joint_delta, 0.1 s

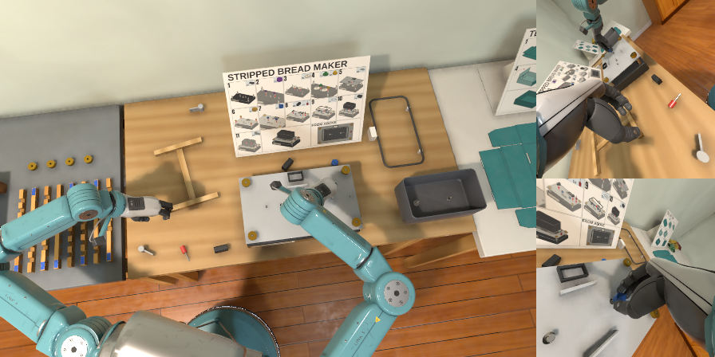R joints 100 32 -80 99 52 -106 97, 594 -184 126, 0 0 -100, 79 -61 0, 13, tips 15 31 124, 24 59 126, 6 59 125. L joints 114 79 -91 128 106 -60 -13, 420 242 143, 0 0 -100, -49 87 0, 35, tips 15 -22 124, 24 -72 125, 6 -72 125. Torso joints 208. Base. Camera 268 -124 1195, 31 8 -95, 26 -97 0

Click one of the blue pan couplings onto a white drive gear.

R496497498493496496510487t502520493i498489496m500491496 L500500500500500500500501t501500500i501500500m500500500 B500500500
